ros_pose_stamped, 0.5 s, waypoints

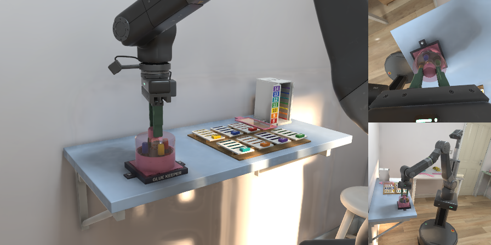R 418 -379 104, 0 0 -100, 21 -98 -1, 33. Camera 400 375 333, -6 -96 -27, -100 6 1
pose: {position: {x: 0.4182, y: -0.3789, z: 0.1038}, orientation: {x: -0.994, y: -0.105, z: 0.002, w: 0.003}}
gripper: {position: 0.0326}

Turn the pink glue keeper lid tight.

pose: {position: {x: 0.4189, y: -0.3793, z: 0.1088}, orientation: {x: -0.995, y: -0.099, z: 0.002, w: 0.002}}
gripper: {position: 0.0596}
